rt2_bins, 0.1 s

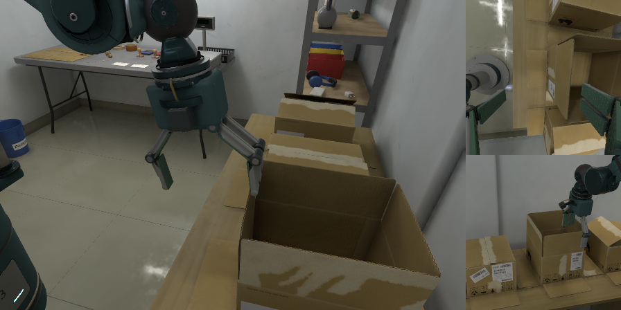R 579 179 300, 18 1 -98, 98 6 18, 164. Camera 728 -236 647, -21 82 -53, 97 26 2

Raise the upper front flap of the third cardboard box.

0 125 129 143 130 116 128 0
